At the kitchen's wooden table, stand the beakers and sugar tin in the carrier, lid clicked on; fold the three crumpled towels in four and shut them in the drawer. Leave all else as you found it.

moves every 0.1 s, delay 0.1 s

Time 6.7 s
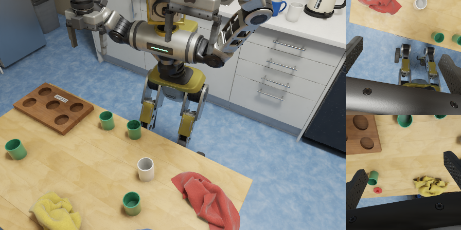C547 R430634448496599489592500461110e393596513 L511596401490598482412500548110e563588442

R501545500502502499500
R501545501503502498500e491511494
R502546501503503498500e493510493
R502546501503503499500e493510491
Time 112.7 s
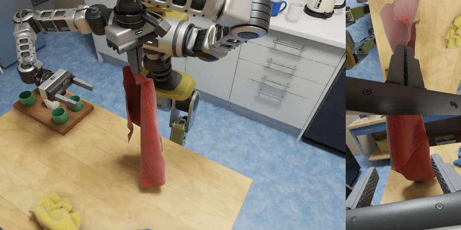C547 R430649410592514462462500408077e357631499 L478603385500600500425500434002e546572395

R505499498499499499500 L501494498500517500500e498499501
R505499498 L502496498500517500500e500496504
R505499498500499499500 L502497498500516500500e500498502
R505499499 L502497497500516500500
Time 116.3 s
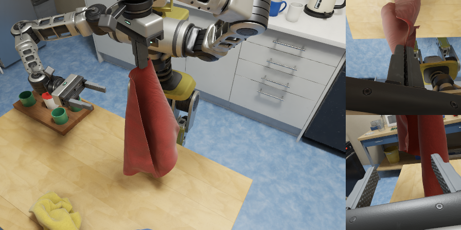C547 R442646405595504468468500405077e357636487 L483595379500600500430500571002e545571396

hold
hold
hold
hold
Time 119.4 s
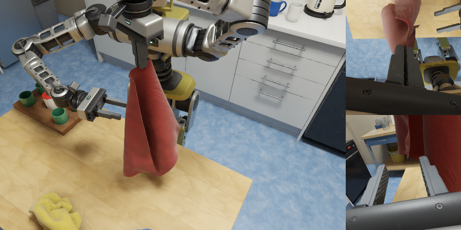C547 R464653397596503474474500404046e363644467 L483595379500600500430500571002e545571396

R502501499
hold
hold
R504501499500500500491
R509502498
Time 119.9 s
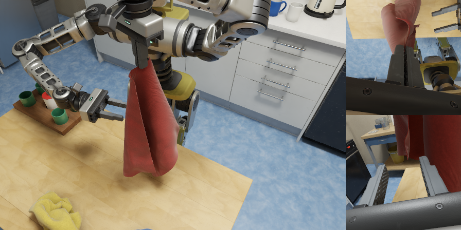C547 R465653397596503473473500404043e364644465 L483595379500600500430500571002e545571396

R512504497
R514505497
R516505496
R518504496
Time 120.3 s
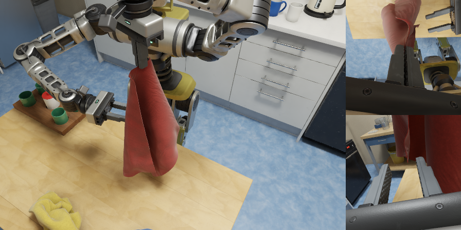C547 R471655395596503474474500404037e367646460 L483595379500600500430500571002e545571396

R519504496
R518503495
R517502495
R516501496
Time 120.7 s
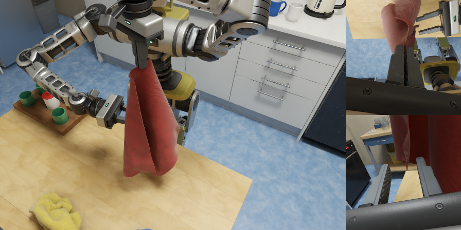C547 R479656393596503474474500404037e372648454 L483595379500600500430500571002e545571396

R513500497
R510500497
R506500498
hold
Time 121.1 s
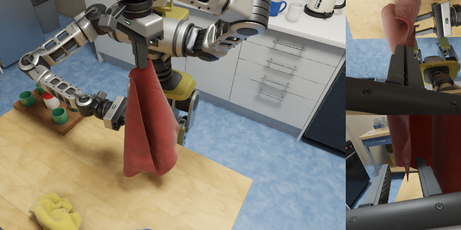C547 R484657391596503474473500404037e374649451 L483595379500600500430500571002e545571396

hold
hold
R500500500500500500463
hold
hold
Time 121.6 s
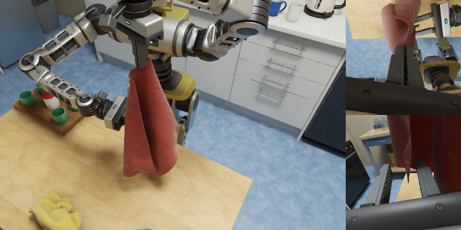C547 R484657391596503473473500404004e374649450 L483595379500600500430500571002e545571396

hold
hold
hold
hold
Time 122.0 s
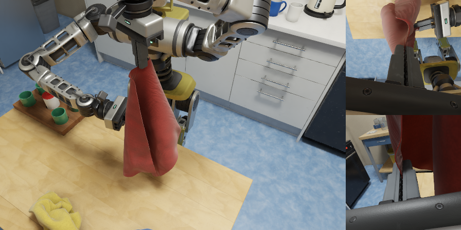C547 R484657391596503474473500404002e374649450 L483595379500600500430500571002e545571396

hold
R498500501 L500500500500499500500
R496499501500501501500 L500500500500498500500
R494497502501501502500 L500500501501497500500
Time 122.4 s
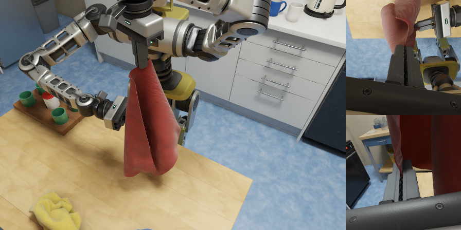C547 R483657391596504473473500404002e374649451 L483595379500600500429500570002e545571396

R492496502501500502500 L500500501501495500500
R490496503501501503500 L501500500501492499500e499497504
R487495504501501504500 L500500500502490499500
R484493505501501505500 L500500501502488499500
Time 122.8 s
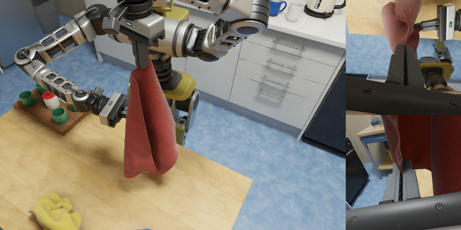C547 R479654393596509472472500404002e370642453 L483595379501600503421499561002e545570397

R483492506502501506500 L500501501502487499500
R481492507502501506500 L500501501503485499500
R480492507502502507500 L500501501503484499500
R479491507502502507500e489468515 L500501501503483499500
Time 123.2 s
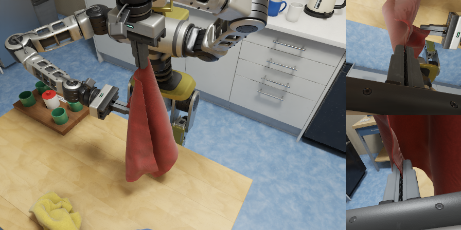C547 R471651396594518470470500405002e364630458 L483596379502600507409499542002e544570398

R479490506502501507500e491467516 L501500501503483499500e500496504
R480489506502501507500 L501500501503483499500
R481488506503501508500 L500501501503484499500
R481487505503501509500 L499501501503484499500
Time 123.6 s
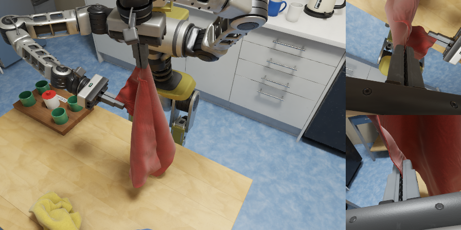C547 R463647399591528469468500405002e362620464 L483596380501599511402499521002e544569399

R482485505503501510500 L499501501503483499500
R482485505503502510500 L499500502504484500500
R482485505503501510500 L499500503504484501500
R482485505503501509500 L499501503505484502500e506499503
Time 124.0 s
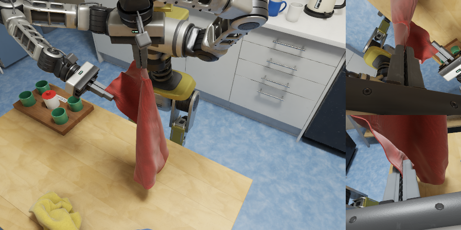C547 R454640402584544469466500406002e362603473 L482596381498598517400499493002e545569399

R482485505503501509500 L499501503505484502500
R482484505504501509500e505477515 L499500504505484502500
R482484504504501510500 L499501504505484501500
R483484504503501510500 L499501503505484501500
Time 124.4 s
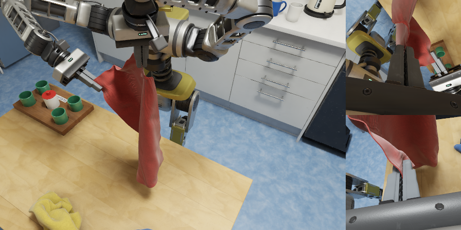C547 R446633404578555471465500406002e363596478 L482596382491597523404498472002e547569400

R483484505503501510500 L499500502504484502500
R485482505503501510500 L498500503504484502500
R487481504504501510500 L498501504505484501500e508499505
R489481504504501510500 L498501503505484502500e510499505
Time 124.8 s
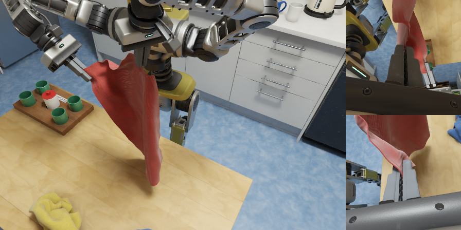C547 R439625406567569473463500407002e366587484 L481597383483595527415499447002e551569401

R489480504504501510500 L498501503505484504500
R489479504504501510500 L499501504505485505500
R490479504504501510500 L499501505505485506500e519511499
R490479505504501510500e509489498 L498501505504485506500e520512499
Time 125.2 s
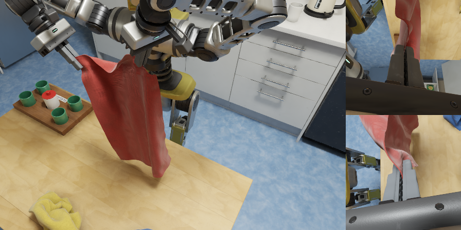C547 R434617408557579476462500408002e370581485 L481597385472592528428499431002e556570402

R490479504504501510500 L498502504504485506500e519511499
R489481504504501509500 L498501504504486506500e518512499
R490482504503500509500 L499501504504487506500
R492484503503500508500 L499501503504489505500
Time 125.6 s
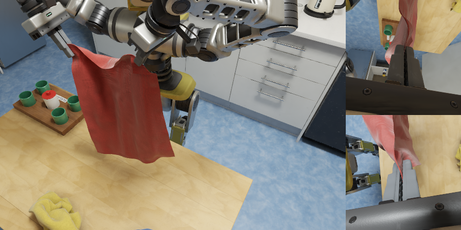C547 R430608410545587481461500408002e374576484 L480598387458587526445498416002e564575401

R493486502503501507500e507493495 L499501503503490504500
R494489502502501505500e503497495 L499501502503492503500e509508499
R496491502502500504500e502499496 L499500501502494502500
R497494501501500503500 L500501501501496502500
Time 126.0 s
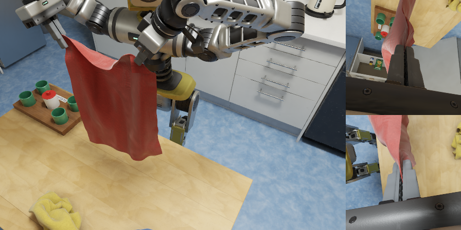C547 R427602411536592485460500408002e377572482 L479598388449583524458500409002e570579401

R497496501 L500500501500497501500
R499497501
L500500500500500500500
hold
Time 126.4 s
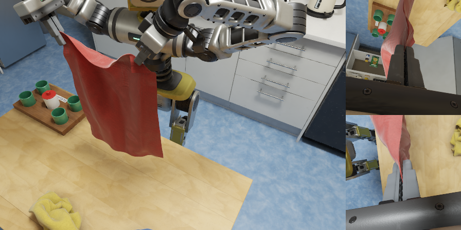C547 R426601411535593485460500408002e378572482 L479598388448582522460500408002e571579402

L500500500
hold
hold
hold
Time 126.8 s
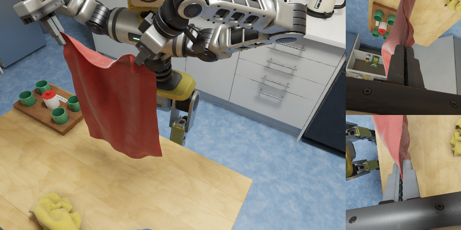C547 R426601411535593485460500408002e378572482 L479598388447582523460500408002e571579402

hold
hold
hold
hold
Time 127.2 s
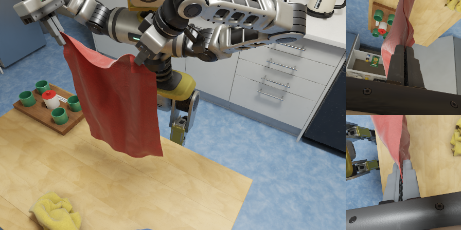C547 R426601411535593485460500408002e378572482 L480598388447582523460500408002e571579402

hold
hold
hold
hold
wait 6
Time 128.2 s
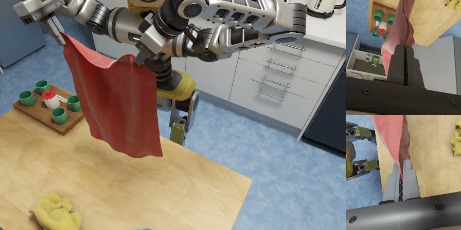C547 R426601411535593485460500408002e378572482 L480599388447582523460500408002e571579402

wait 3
R500502501500501501500 L502502500
R500504502501501501500 L504504501
R500506503501500501500 L506507501501500501500
R500508504501500502500 L507509501
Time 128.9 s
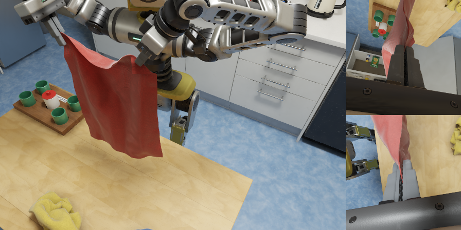C547 R426601412534593485460500409002e378572482 L480599388447582523460500408002e572580402

R501509504 L509511501501500501500
R501510505501500502500 L509511502501500502500
R500510505 L509511502
R500509505501500502500 L509511501
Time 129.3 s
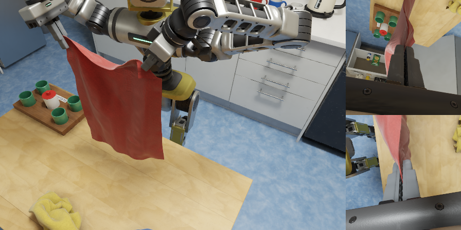C547 R427605414531594486460500408002e377573483 L484604389445580524460500408002e576584402

R500509505 L508510501501500501500
R501509504501501502500 L508510501
R501507503 L507508501
R500504502 L505505501500499501500
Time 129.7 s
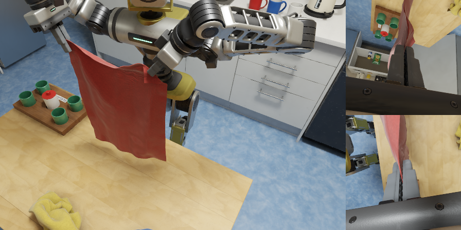C547 R427610416529595487460500409002e376574484 L488608389444579525460500408002e581589403

R500502502
R500501501 L500501500500500500500
L500500500
hold
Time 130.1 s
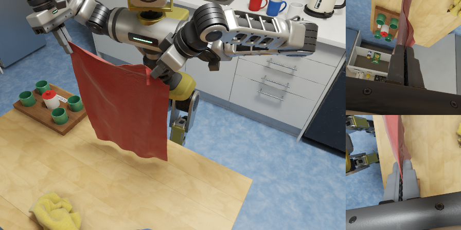C547 R427611416528595488459500409002e376574484 L489610390444579525460500408002e582591403

hold
hold
hold
hold
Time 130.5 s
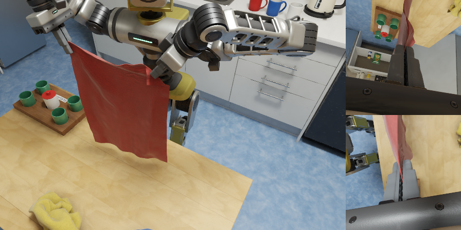C547 R427611416528595488459500409002e376574484 L489610390444579525460500408002e582591403

hold
hold
hold
hold
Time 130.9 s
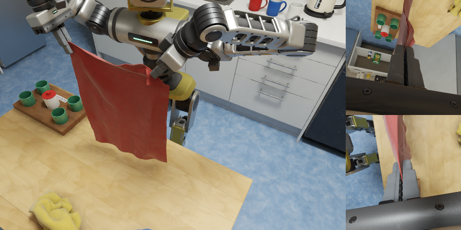C547 R427611416528595488459500409002e376574484 L489610390444579525460500408002e582591403

hold
hold
hold
hold
